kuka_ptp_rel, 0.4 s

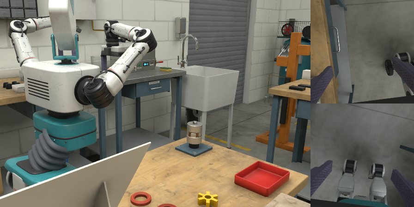R joints 126 3 -89 80 -55 98 -100, 368 50 198, 0 0 -100, 0 -100 0, 128. L joints -5 133 10 80 133 -99 -1, 381 483 235, 0 0 -100, 0 -100 0, 128. Torso joints 245. Base. Camera -641 -1134 473, 72 64 -25, 67 -75 1

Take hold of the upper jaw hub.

R: PTP_REL {A1 0.07, A2 0.06, A3 0.07, A4 0.32, A5 0.03, A6 -0.10, A7 0.25}
L: PTP_REL {A1 0.10, A2 0.06, A3 0.06, A4 0.11, A5 0.06, A6 0.00, A7 0.14}
SET_base({forward 12.9, left -0.6, turn_left -5.52})
